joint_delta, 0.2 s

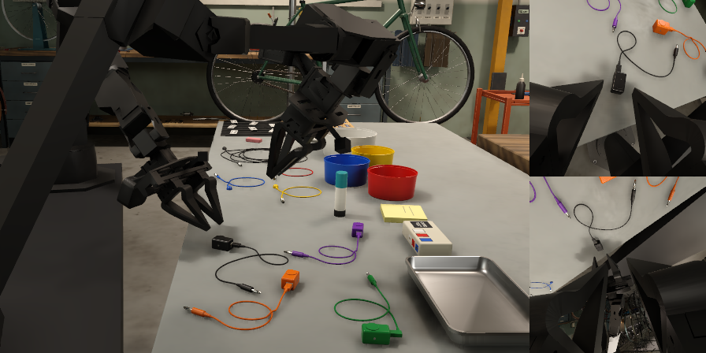R joints 33 32 60 33 103 -106, 386 -131 154, -50 30 -81, -60 -80 8, 24. L joints 69 23 104 -54 21 -105, 313 -11 39, 50 -48 -72, -64 -76 6, 36. Camera 198 -835 345, 23 94 -27, 97 -23 1

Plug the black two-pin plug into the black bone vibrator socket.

R500500500500500500499 L511446512551531448499
